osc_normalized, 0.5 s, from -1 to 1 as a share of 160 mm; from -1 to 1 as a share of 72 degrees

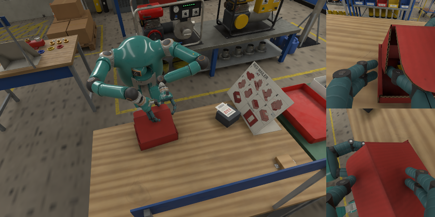R 589 11 987, -4 51 -86, 92 -31 -24, 90, tips 0 -54 146, 12 53 147, -12 53 147. L 563 99 923, 86 0 -51, 0 -100 1, 13, tips 0 17 146, 12 -13 146, -12 -13 146. Base. Camera 1319 -78 1812, -67 12 -73, 25 96 -8

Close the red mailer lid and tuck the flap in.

[0.000, 0.000, 0.000, 0.000, 0.000, 0.000, -0.43, 0.000, 0.000, 0.000, 0.000, 0.000, 0.000, 0.000, 0.000, 0.000, -0.193, 0.114, 0.047, 0.028, 0.116, 0.041, 0.81, 0.000, -0.006, -0.005, 0.000, -0.008, -0.003, 0.000, 0.000, 0.000, 0.000, 0.000, 0.000]
